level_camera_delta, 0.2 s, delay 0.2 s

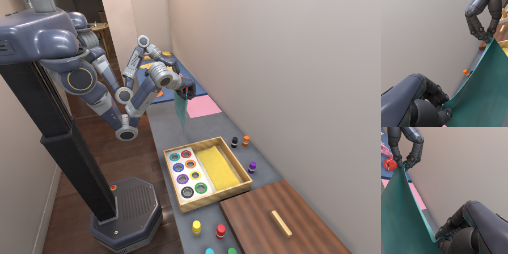R -28 413 746, 15 96 23, 53 -28 80, 0, tips 12 40 123, 22 48 125, 3 47 126, -13 47 122, -27 49 109. L -100 413 954, 26 96 -9, -91 28 31, 0, tips 16 -44 123, 22 -58 126, 4 -53 125, -13 -50 122, -27 -52 109. Base. Camera 750, 0 63 78, 100 1 0

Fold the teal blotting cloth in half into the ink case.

R500500500500500500500t507530484i497479489m502489494r500500500l500500500 L500500500t500488495i499511496m500505498r500500500l500500500 B500500500
